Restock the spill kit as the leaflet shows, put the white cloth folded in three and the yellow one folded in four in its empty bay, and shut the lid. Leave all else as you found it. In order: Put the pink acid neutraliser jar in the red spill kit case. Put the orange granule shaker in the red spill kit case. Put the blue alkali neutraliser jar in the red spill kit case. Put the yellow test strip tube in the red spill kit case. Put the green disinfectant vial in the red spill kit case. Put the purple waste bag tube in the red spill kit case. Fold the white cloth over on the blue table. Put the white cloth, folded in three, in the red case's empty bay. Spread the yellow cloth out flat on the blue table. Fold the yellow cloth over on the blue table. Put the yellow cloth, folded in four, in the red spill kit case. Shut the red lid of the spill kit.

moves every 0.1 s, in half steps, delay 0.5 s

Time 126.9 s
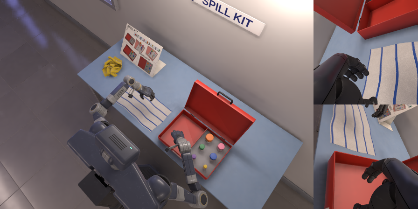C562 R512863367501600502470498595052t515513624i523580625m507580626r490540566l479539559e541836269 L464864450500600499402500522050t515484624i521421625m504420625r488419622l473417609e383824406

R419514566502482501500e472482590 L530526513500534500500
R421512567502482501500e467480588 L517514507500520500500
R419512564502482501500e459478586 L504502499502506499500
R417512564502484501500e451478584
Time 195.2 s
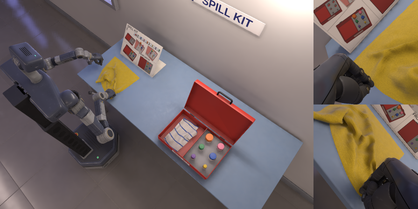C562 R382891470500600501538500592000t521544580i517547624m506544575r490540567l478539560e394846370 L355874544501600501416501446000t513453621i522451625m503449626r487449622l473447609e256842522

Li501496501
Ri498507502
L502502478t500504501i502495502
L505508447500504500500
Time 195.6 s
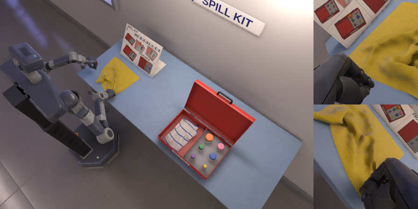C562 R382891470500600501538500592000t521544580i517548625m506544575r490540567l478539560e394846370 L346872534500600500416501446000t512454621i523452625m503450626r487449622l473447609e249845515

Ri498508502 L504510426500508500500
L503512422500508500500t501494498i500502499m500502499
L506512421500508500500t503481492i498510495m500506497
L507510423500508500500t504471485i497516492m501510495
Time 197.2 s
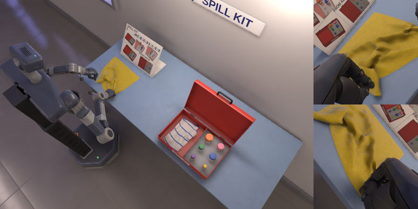C562 R382891470500600501538500592000t521544580i517548624m506544575r490540567l478539560e394846370 L348877509500600500412500453000t512455619i523452625m503448626r487449622l473447609e251850508

Lt498491491i496499499m501498498r501495495l502493494
Lt499503504i491526519m500527517r501511509l501499499
Lt496520512i490557527m500572514r502552517l503519510
Lt485535513i493579519m501596479r505589493l512559506
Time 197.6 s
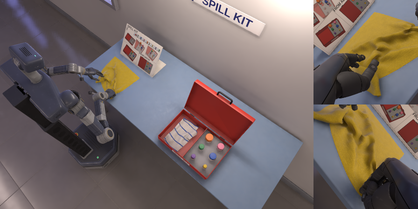C562 R382891470500600501538500592000t521544580i517548624m506544575r490540567l478539560e394846370 L348877509500600500412500453037t560422594i530371612m501369622r482385620l459410608e251850508

Lt472545502i498564504m502572450r506580459l517574476
Lt473537496m501530455r506542448l513552458
Lt481522494l508516464
Lt492509497i499503499m501501494l503501485
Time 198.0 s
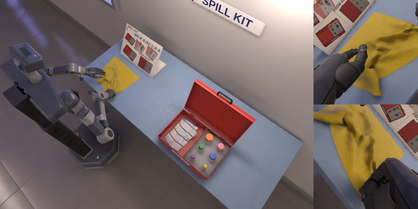C562 R382891470500600501538500592000t521544580i517548624m506544575r490540567l478539560e394846370 L348877509500600500412500453016t555402578i522375614m504368620r483368609l459385593e251850508

Lt496504498i500503499r500500496l501500495
R503488497 L497500510i500504499r500500498
R502456499 L494500527500502500500i500504499
R515440513i500501500 L494500529
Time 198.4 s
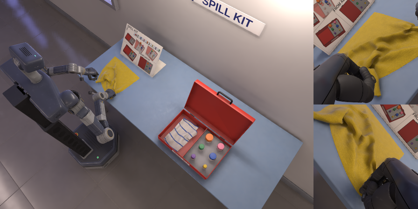C562 R382891470500600501538500592000t521544580i517548624m506544575r490540567l478539560e394846370 L348877509500600500412500453000t531446584i518448626m505456580r490458578l475461575e251850508

R534448533i500497499 L496498515i500499501
R553466548 L498498501
R564484560
R569494563
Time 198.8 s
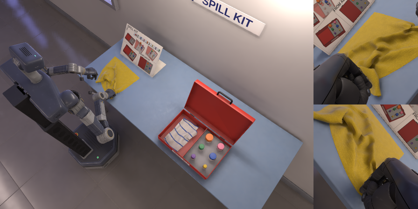C562 R382890470500600500538500592000t521544580i517551625m506544575r490540567l478539560e394846370 L348877510500600500412500453000t521455581i518452624m506457574r490460566l478462560e251850508

R573496564
R573494564
R573494564e548468557
R573494564e546462557
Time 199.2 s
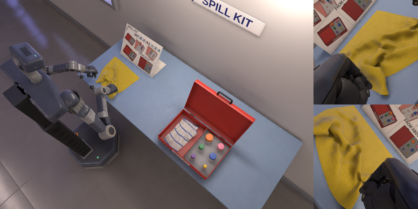C562 R390880477500600500538500592000t521544580i517547624m506544575r490540567l478539560e396848378 L347877514500600500411500454000t521456580i518453624m506457574r490460566l478462559e249849509

R573494566e540462557
R573494564
R573494564
R573494564
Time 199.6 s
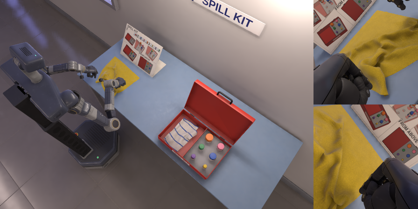C562 R406879491499600499538501592000t521544580i517547624m506544575r490540567l478539560e404846391 L348877514500600500411500454000t521456580i518454624m506457574r490460566l478462559e249849509

R573494564
R555496547e513466549
R526498518
hold
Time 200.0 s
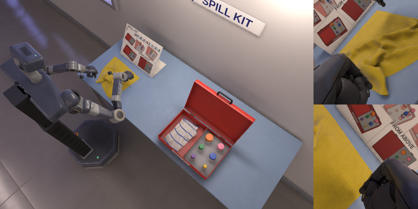C562 R422878506499600499538501593000t521544580i517547624m506544575r490540567l478539560e413838404 L348877514500600500411500454000t521456580i518454624m506457574r490460566l478462559e249848509

hold
hold
hold
hold
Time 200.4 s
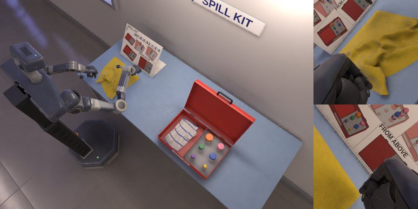C562 R436877520499600499538501593000t521544580i517547624m506544575r490540567l478539560e417830418 L348877514500600500411500453000t521456580i518454624m506457574r490460566l478462559e249848509

L498502499
hold
hold
R501502498 L498502499
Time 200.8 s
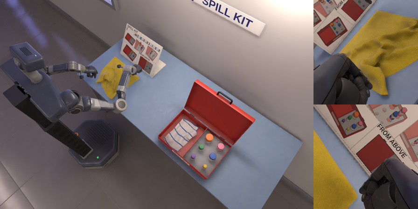C562 R437877520500600500538500592000t521544580i517547624m506544575r490540567l478539560e417830418 L347877513500600500411500454000t521456580i518454624m506457574r490460566l478462559e249848509

R502526499 L499526498
R505552497 L499550496
R503556497501498498500 L499556498
R501548498 L499550498
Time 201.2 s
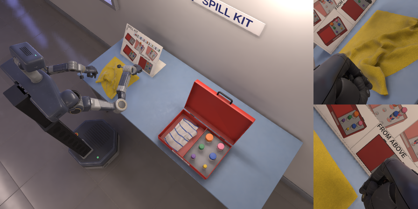C562 R437877520500600500538500592000t521544580i517547624m506544575r490540567l478539560e417830418 L347877514500600500411500453000t521456580i518454624m506457574r490460566l478462559e249848509

R499536498 L499538498
R498524499 L499524498
R498512499 L499510498
Ri500502501 L499506498
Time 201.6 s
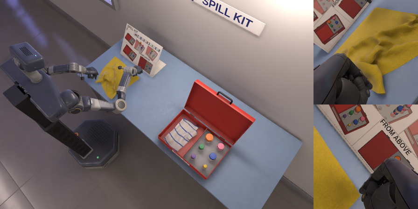C562 R438883520500600500538500592000t521544580i517547624m506544575r490540567l478539560e416832418 L347883513500600500411500453000t521456580i518454624m506457574r490460566l478462559e247848507

hold
hold
R503506503i499503501 L478504510499496502500
R509506507 L457504521499494502500i499497501
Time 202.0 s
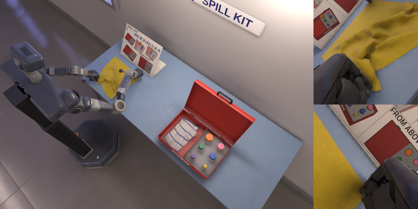C562 R438891520501600500537500593000t521544580i517546624m506544575r490540567l478539560e413835418 L347891514500600500411500454000t521456580i518454624m506457574r490460566l478462559e245848506

R510504509i499505502 L447506526499492502500
R510504509i499506502 L447506525499492502500i499496501
R512504510i499507502 L447506525499492502500i499495501
R514504510 L447506525499494502500e455454506
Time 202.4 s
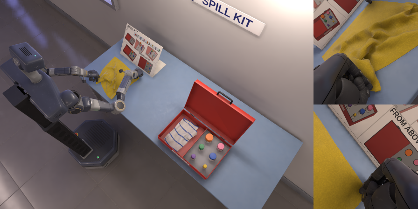C562 R438891520501600501537499593000t521544580i518546624m506544575r490540567l478539560e413835419 L348891513501600500411501453000t521456580i518455624m506457574r490460566l478462559e246848506

R511504512 L457504521499496502500e463450521
R512504510 L467504515e475462516
R507504504 L481504509e486482506
R502504501 Li499494502e496494501
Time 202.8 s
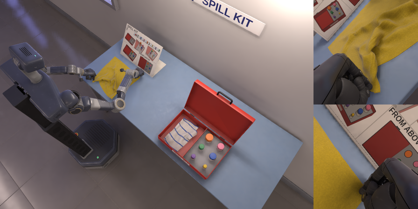C562 R440891522500600500537499593000t521544580i518545624m506544575r490540567l478539560e413833422 L338891518500600500414500449000t521456580i518454624m506457574r490460566l478462559e236842506

R501504498i498507502
Li499494502
Ri498508502
R501500498 L498502501i499494502
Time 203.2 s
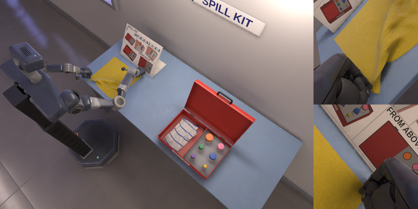C562 R443891525501600500537500593000t521544580i518545624m506544575r490540567l478539560e413832425 L329891523500600500416500446000t521456580i518454624m506457574r490460566l478462559e228833508

R501476498i498508502 L498478501
R501448498i498509502e519480493 L498448501
R499430498i500502501e523472494 L499432498i500501500
R497432495i500499500 L499436496i501504499
R499458496 L499460496
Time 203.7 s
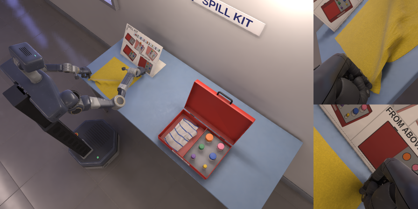C562 R443891525501600500537499593000t521544580i518546624m506544575r490540567l478539560e413831426 L329891523500600499416500446000t521456580i517453624m506457574r490460566l478462559e228832508

Ri500498499 Li500503499
R500498500
hold
Ri500502501
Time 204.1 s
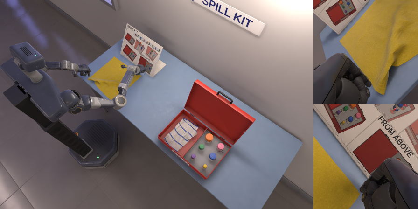C562 R443882525501600500537500593000t521544580i517550625m506544575r490540567l478539560e416828424 L328882524500600499416499446000t521456580i516448626m506457574r490460566l478462559e227829510

Ri500502501
R497498497 L499498498
hold
hold
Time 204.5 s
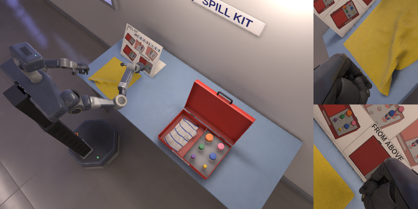C562 R443877525501600500537500593000t521544580i518546624m506544575r490540567l478539560e417826424 L328877523500600499416499446000t521456580i517452625m506457574r490460566l478462559e227828512

hold
Lt500499502i500497501m500500501
L499498498t499502518i499484504m499499512r500501505l500500501
Lt497519538i500463504m498488532r499498526l501503514
